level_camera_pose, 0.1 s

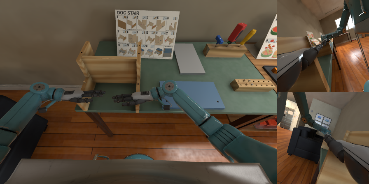R -38 529 248, -47 81 -34, -88 -42 23, 29, tips 56 104 74, 26 142 99, 4 153 102. L -252 529 265, 53 82 -24, -83 42 -38, 30, tips 55 -104 74, 27 -143 97, 4 -153 102. Base. Camera 1370, 0 83 56, 100 0 0
R490632312453581466412458523029t500500500i500500500m500500500 L437632316553582476417542462030t500500500i500500500m500500500 B500500500

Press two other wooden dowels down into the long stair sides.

R491635311452579462413458524029i500502498 L437634315555578471419543460030t500499500
